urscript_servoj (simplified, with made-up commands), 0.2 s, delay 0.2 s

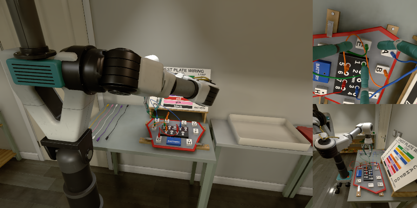R joints 57 48 -64 118 70 -100 79, 511 -200 1026, 1 0 -100, 96 -28 0, 50, tips 0 -31 199, 27 16 199, -27 15 199. Torso joints 520. Base. Camera -415 -365 1549, 88 12 -46, 14 -99 2
servoj([0.9913, 0.8308, -1.1177, 2.0553, 1.2252, -1.7434, 1.3854])
rq_move(183)
set_thumb([0.000, -0.031, 0.199])
set_index([0.027, 0.016, 0.199])
set_middle([-0.027, 0.015, 0.199])
set_torso([0.520])
set_base([0.000, 0.000, 0.0000])

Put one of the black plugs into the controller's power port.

servoj([1.0410, 0.7527, -1.2068, 2.1114, 1.2427, -1.7517, 0.7613])
set_thumb([0.000, -0.032, 0.199])
set_index([0.028, 0.016, 0.199])
set_base([0.000, 0.000, -0.0001])
